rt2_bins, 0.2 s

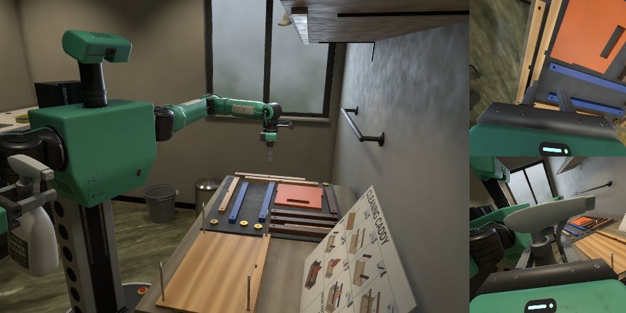R 311 -319 313, -12 99 -1, 98 12 -17, 51. L 385 604 145, 1 -1 -100, 46 -89 1, 40. Base. Camera 967 -592 581, -51 80 -31, 84 54 0

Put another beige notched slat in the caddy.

0 128 128 128 128 128 128 148 117 153 124 128 129 114 163 128 128 128
